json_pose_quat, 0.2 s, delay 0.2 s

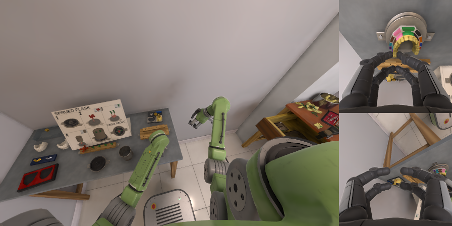R 510 -276 143, 32 32 -89, -76 65 -4, 19, tips 19 -17 130, 18 17 131, -18 17 131, -18 -17 131. L 460 -29 63, 44 -1 -90, 3 100 0, 4, tips 19 8 147, 18 -12 147, -18 -5 145, -18 6 145. Base. Camera 107 -19 776, 62 -15 -77, -23 -97 0
{"right": {"position": [0.510, -0.276, 0.143], "rotation": [0.220, -0.411, 0.881, 0.080], "gripper": 0.019, "thumb": [0.019, -0.017, 0.130], "index": [0.018, 0.017, 0.131], "middle": [-0.018, 0.017, 0.131], "ring": [-0.018, -0.017, 0.131]}, "left": {"position": [0.460, -0.029, 0.063], "rotation": [0.224, 0.016, 0.975, -0.003], "gripper": 0.004, "thumb": [0.019, 0.008, 0.147], "index": [0.018, -0.012, 0.147], "middle": [-0.018, -0.005, 0.145], "ring": [-0.018, 0.006, 0.145]}, "base": [0.000, 0.000, 0.000]}

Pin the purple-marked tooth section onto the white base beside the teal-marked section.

{"right": {"thumb": [0.019, -0.018, 0.130], "index": [0.018, 0.018, 0.131]}, "left": {"position": [0.460, -0.029, 0.050], "rotation": [0.223, 0.016, 0.975, -0.002], "gripper": 0.000, "thumb": [0.019, -0.001, 0.143], "index": [0.018, 0.001, 0.142], "middle": [-0.018, 0.003, 0.141], "ring": [-0.018, -0.003, 0.141]}}
